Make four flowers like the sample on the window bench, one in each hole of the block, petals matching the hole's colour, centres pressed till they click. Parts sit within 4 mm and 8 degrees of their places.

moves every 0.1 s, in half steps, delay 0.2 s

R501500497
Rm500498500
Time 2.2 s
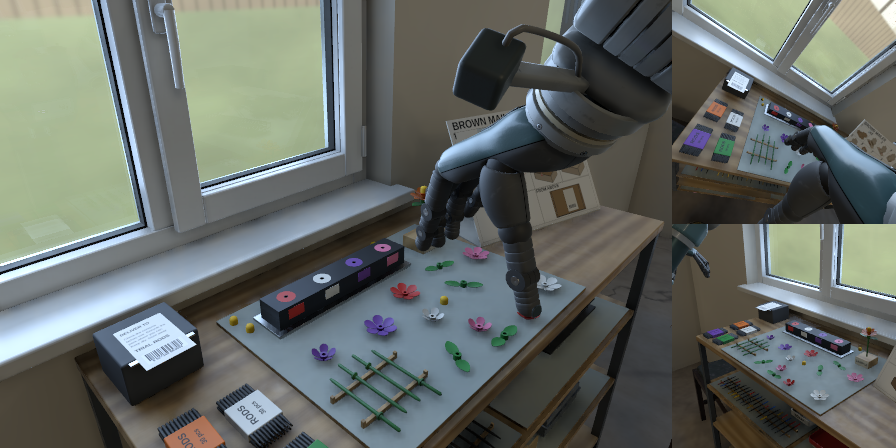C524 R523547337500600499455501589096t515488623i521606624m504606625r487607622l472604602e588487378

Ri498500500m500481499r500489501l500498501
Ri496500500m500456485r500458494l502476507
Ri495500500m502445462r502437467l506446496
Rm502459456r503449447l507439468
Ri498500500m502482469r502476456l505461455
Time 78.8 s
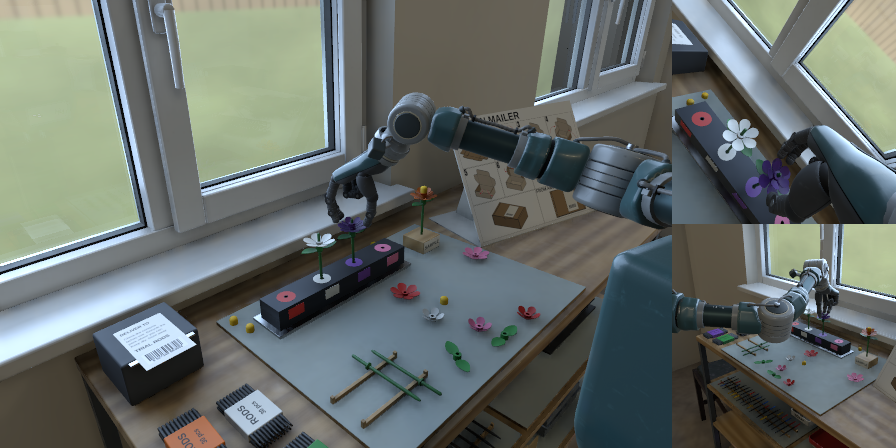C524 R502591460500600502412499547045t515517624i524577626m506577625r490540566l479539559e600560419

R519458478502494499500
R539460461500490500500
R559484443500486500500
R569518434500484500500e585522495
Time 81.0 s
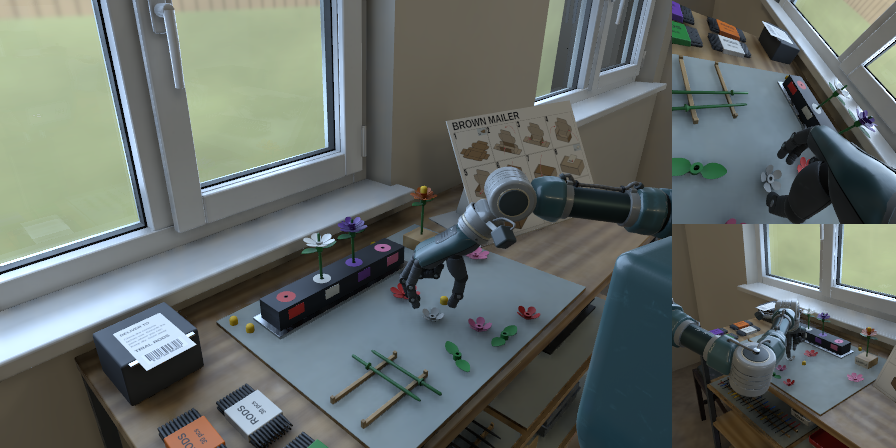C524 R536617428500600500401500516046t515516624i524577626m506577625r490540566l479539559e641574409

R500524500
R499514498
hold
hold
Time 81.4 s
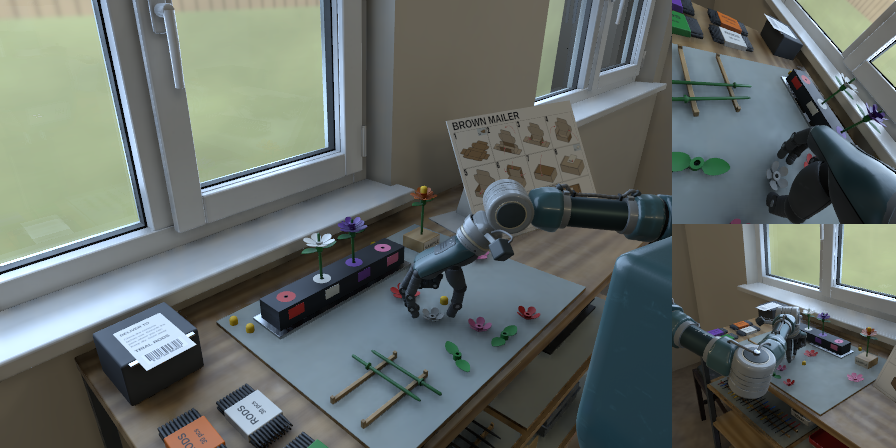C524 R536623428500600500401500516046t515516624i524577626m506577625r490540566l479539559e641575409

Rt500502500i500496499m500498500
Rt500505500i500494499m500496500
Rm500496500
Rt500504500i500496500m500496500
Rt500503500i500496500m500496500
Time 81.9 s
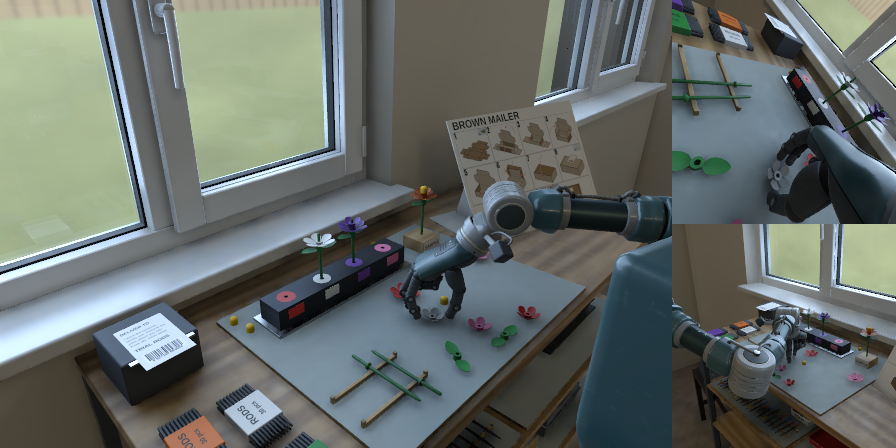C524 R536623428500600500401500516038t515520624i524572625m506574625r490540566l479539559e641575409

Rt500503500i500499500m500496500
Rt500499500i500502500m500496500
Rt500502500i499500500m501500500
Rr500500499l500500499
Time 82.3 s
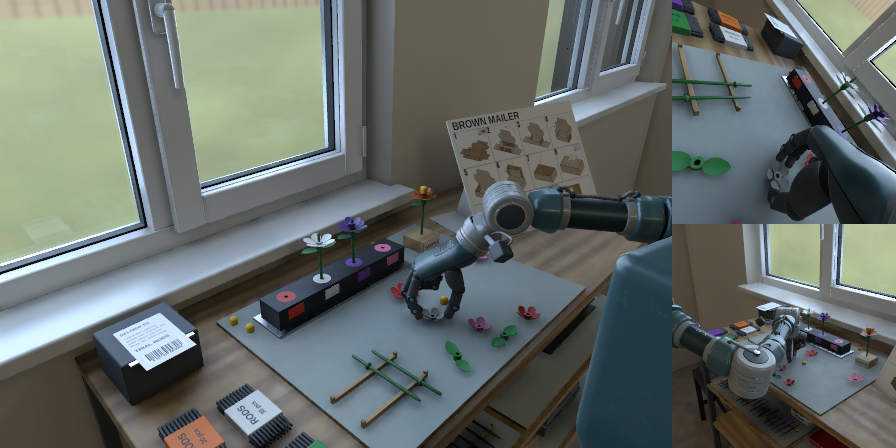C524 R536623428500600500401500516035t515520624i524571625m506570625r490540566l479539559e641575409

Ri500498500m500501500r500500498
Rm500499500
Rl501500499
hold
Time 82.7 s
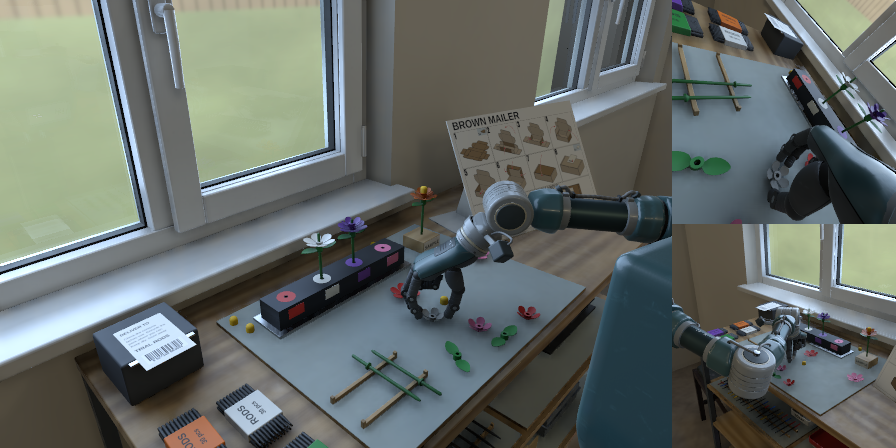C524 R536623428500600500401500516035t515521624i524571625m506572625r490540564l478539558e641575409

R501498497
R498486497t501502500
R494468499500502500500
R479442504500506500500
R463422509500512500500
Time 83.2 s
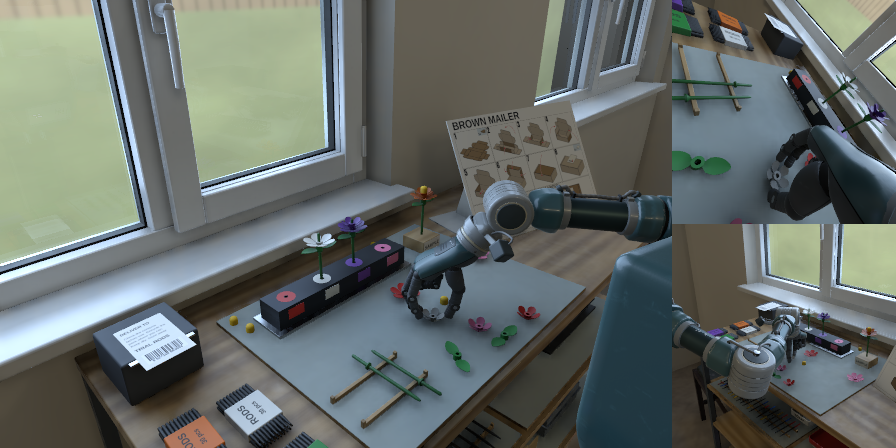C524 R536621428500600500401500516035t515521625i524571625m507571626r490540564l479539558e640574409

R444416517500514500500
R431420523500516500500
R421426525502516499500
R416430525502516499500
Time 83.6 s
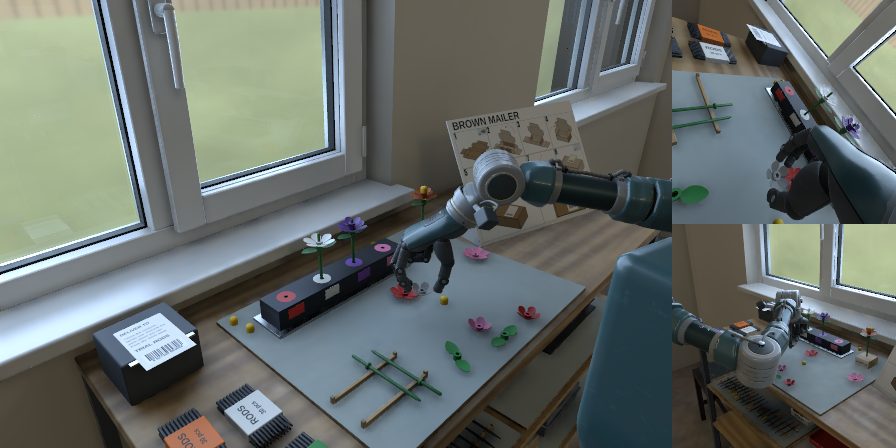C524 R528606431500600500403500524035t516521625i524571625m507571626r490540564l479539558e629569415

R413438527500516500500
R410444530501516502500e404464514
R407450529501516502500e403462508
R409456528503516501500
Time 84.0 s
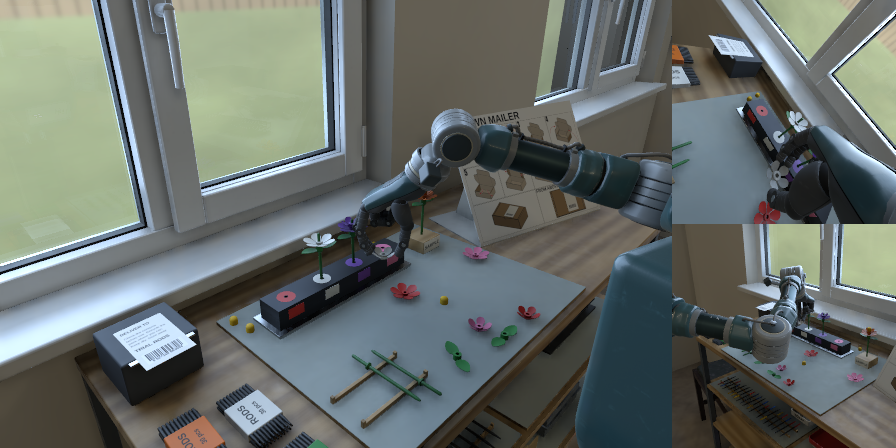C524 R510592437500600500407501535035t516521625i524571625m507571626r490540564l479539558e610563419

R416470525502514499500
R429482522501512502500
R452498514
R472508508
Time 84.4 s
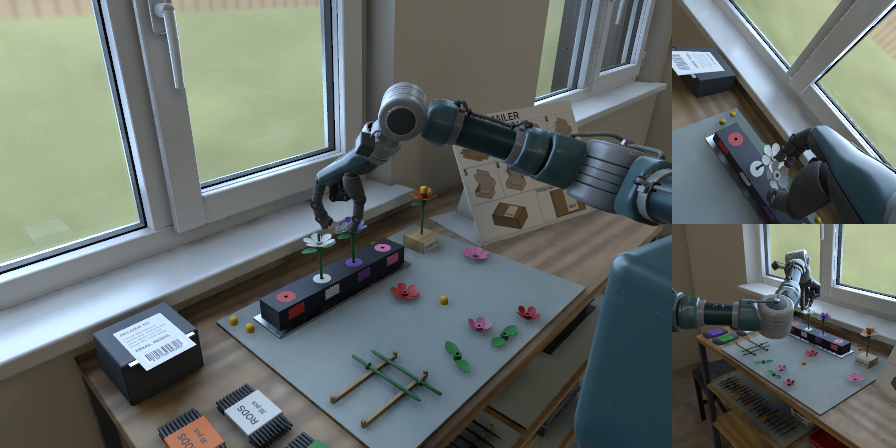C524 R492584444501600500411501545035t516521625i524571625m507571626r490540564l479539558e591557418

hold
R496502498
hold
hold
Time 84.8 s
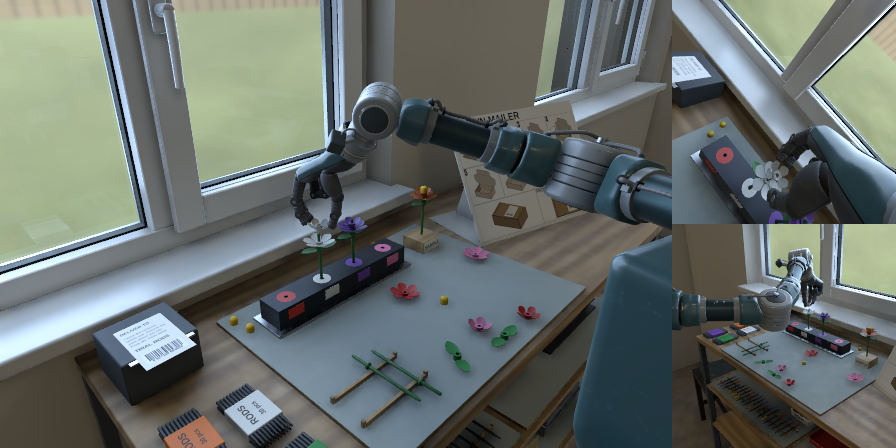C524 R487585446500600500412500547035t516521625i524571625m507571626r490540564l479539558e587557418

R497504499502504499500
R497508502503506498500
R498510501
R499512498
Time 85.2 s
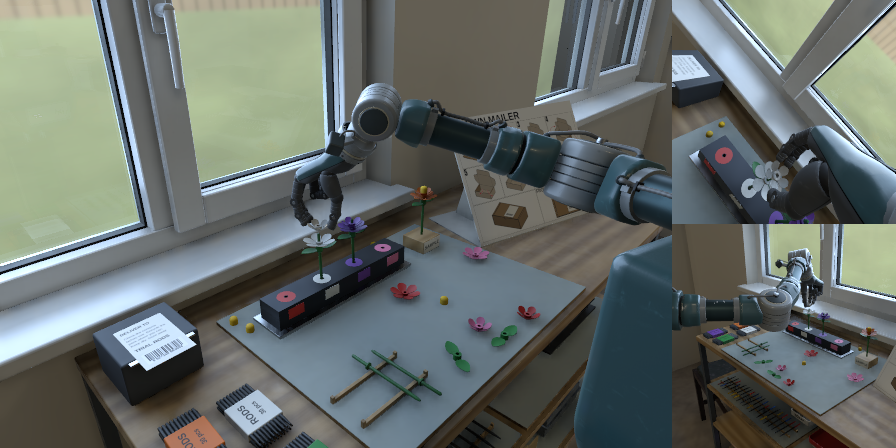C524 R487586446500600501413500549035t516521625i524571625m507571626r490540564l479539558e587557418

R500514496
R500514496
R500514496
R500512496t500502500
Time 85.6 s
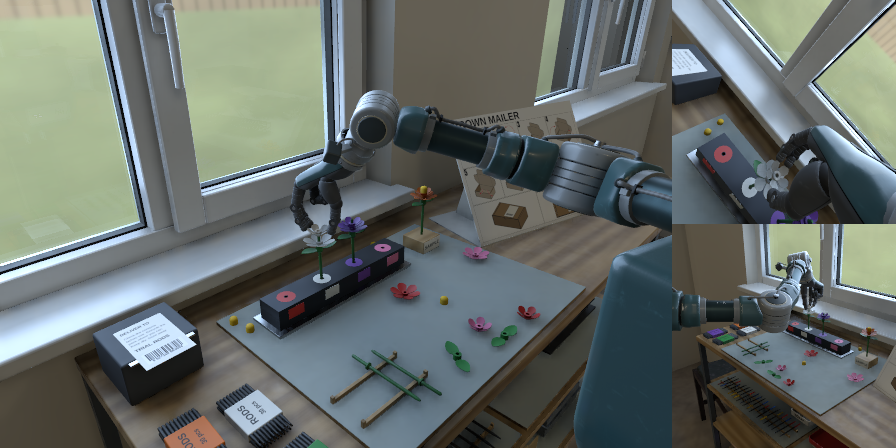C524 R487589446501600502413500549035t516521625i524571625m507571626r490540564l479539558e587559417

R500508496t500501500i500499500
Rt500499500i500501500m500501500
R501500497t500498500i500502500m500502500
Rt500498500i500503500m500503500
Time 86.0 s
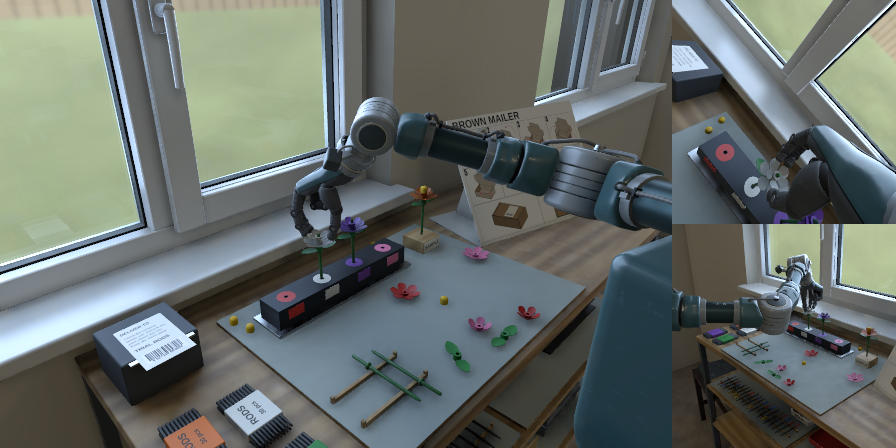C524 R487591446501600502413500549036t515520625i524571625m507571626r490540564l479539558e587560417

Rt500497500i500503500m500504500
Rt500497500i500504500m500504500r500500501l500500501
Rr500500502
Rt500499500
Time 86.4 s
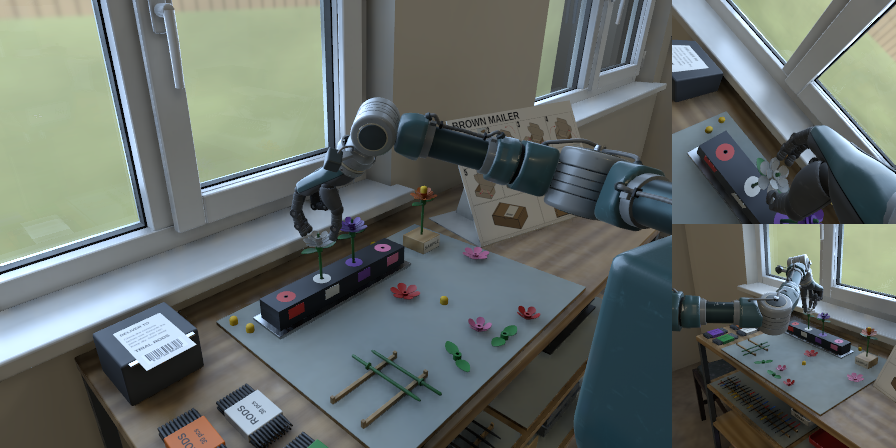C524 R487591446501600502413500549043t515517625i524575625m507576626r490540564l479539558e588560417

Rl500500501
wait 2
R501486497
R503470501500502500500t500504500i500497500m500496500
R512454519502510499500t500510500i500492500m500491500
R522448538503522501500t500503499i500497500m500497499
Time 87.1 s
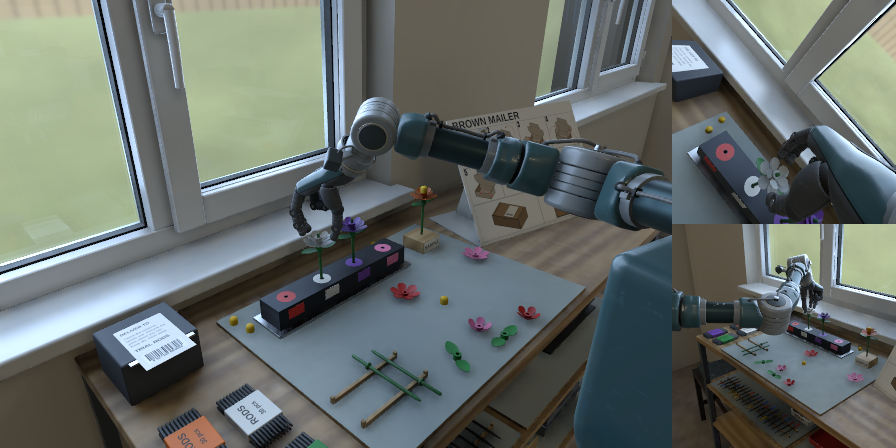C524 R487589446501600502413500549045t515516625i524577625m507577626r490540566l479539559e588558418

R532456558503530501500t501513497i499494499m499494498r500500499l500500499
R538470566504536502500t500502500i500498500m500497500r499500500l500500501e510472505
R541482571504538502500t500502500i500496500
R539490572504538502500t499500501i500497500m500497501r500500501l500500501
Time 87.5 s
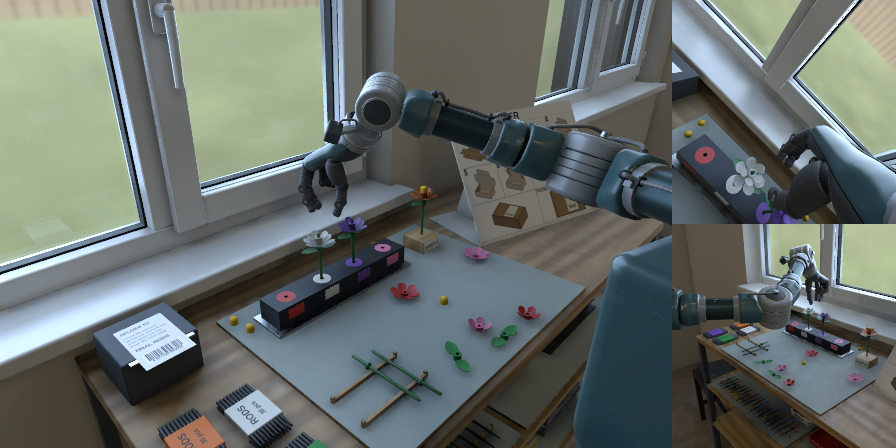C524 R492580455501600503422499563028t516527623i524570625m506570624r490540565l479539559e589553418

R539500572503538501500i500499500m500499500
R538508571504538502500t501518495i499492498m499491497r500500498l501500498
R540518569504538502500t500501500i500499500m500498500r500500499l501500500
R539528568504538502500t501507499i500497500m500496499l500500499
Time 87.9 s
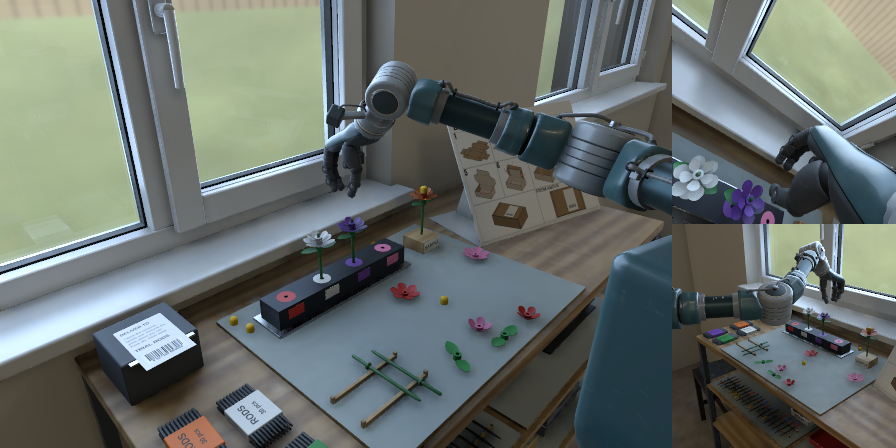C524 R501579471500600505442496581024t515528624i524567625m506566625r490540566l478539560e591551419

R536540563504538502500t501514495i499493498m500492497r500501498l500500498
R531550556506538501500t500495502i500501501m500502501r500500501l500500501
R529560548504538500500t499491502l500500501
R523566540503538501500
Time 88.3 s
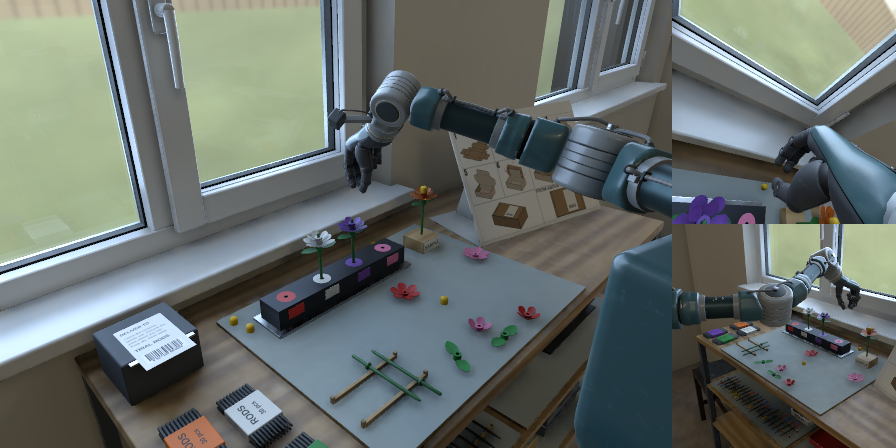C524 R509586486500600507466493594002t516542621i523560624m506558623r490541564l479539558e589554418

R518572531504536502500
R513572525504534502500e464522488
R510564515503530501500
R505554508503524501500
